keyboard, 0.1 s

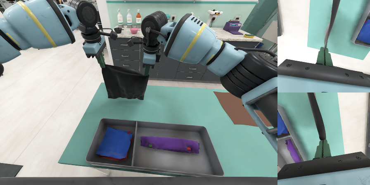R 39 288 421, -6 99 14, 11 -13 99, 2. L -180 259 445, 2 99 12, -11 12 -99, 2. Base. Head 0 46. Camera 1347, 0 72 70, 100 0 0

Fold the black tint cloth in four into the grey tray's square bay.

R> f8 s4 L> a1 f8 s4
